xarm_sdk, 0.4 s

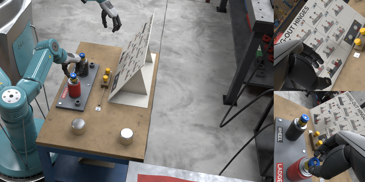R 371 -72 149, 0 0 -100, 68 74 0, 23, tips 16 27 125, 22 66 126, 4 65 126. L 472 257 194, 0 1 -100, -91 42 0, 38, tips 15 -21 125, 21 -73 126, 4 -73 125. Base. Camera 729 -1095 1123, -4 71 -71, 99 14 8
right.set_servo_cartesian([371.1, -72.0, 149.2, 179.8, 0.2, 137.5])
right.set_gripper_position(207)
right.move_thumb(15.8, 27.3, 124.7)
right.move_index(21.8, 66.2, 125.9)
right.move_middle(3.9, 65.1, 125.6)
left.set_servo_cartesian([471.6, 257.4, 194.3, 179.8, 0.3, -114.9])
left.set_gripper_position(334)
left.move_thumb(15.0, -20.5, 124.6)
left.move_index(20.9, -73.1, 125.8)
left.move_middle(3.5, -73.3, 125.4)
base.move(0.0, 0.0, 0.0)

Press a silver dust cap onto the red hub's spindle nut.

right.set_servo_cartesian([379.3, -77.7, 163.8, 180.0, 0.2, 137.5])
right.set_gripper_position(455)
right.move_thumb(15.7, 11.5, 124.7)
right.move_index(20.8, 82.0, 125.9)
right.move_middle(3.9, 82.6, 125.6)
left.set_servo_cartesian([471.8, 257.4, 194.1, 179.8, 0.3, -114.9])
left.set_gripper_position(340)
left.move_thumb(14.7, -20.6, 124.6)
left.move_index(20.8, -72.6, 125.8)
left.move_middle(3.6, -73.4, 125.3)
base.move(0.1, -0.1, 0.0)
